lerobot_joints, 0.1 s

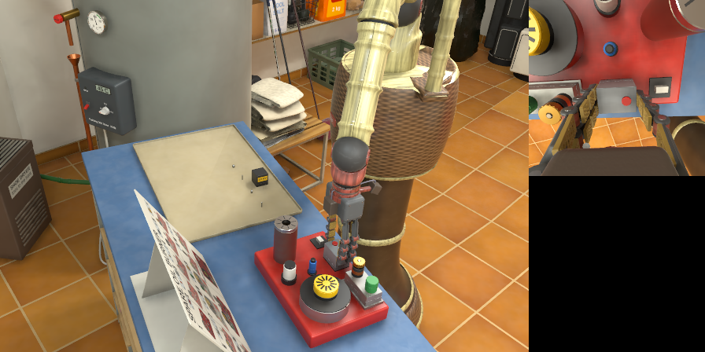R joints -62 43 30 75 0 31 46, 332 565 94, 0 0 -100, 28 -96 0, 57. Torso joints 448. Base. Camera 685 1513 997, -14 -81 -57, -99 15 2
{"j1.pos": -61.8, "j2.pos": 43.1, "j3.pos": 30.2, "j4.pos": 75.1, "j5.pos": 0.2, "j6.pos": 31.2, "j7.pos": 45.5, "grip.pos": 43, "t1.pos": 447.8, "forward.pos": 0.0, "left.pos": 0.0, "turn_left.pos": 0.0}

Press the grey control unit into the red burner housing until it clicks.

{"j1.pos": -61.8, "j2.pos": 43.0, "j3.pos": 30.1, "j4.pos": 75.1, "j5.pos": 0.2, "j6.pos": 31.4, "j7.pos": 45.9, "grip.pos": 54, "t1.pos": 448.0, "forward.pos": 0.0, "left.pos": -0.1, "turn_left.pos": 0.0}
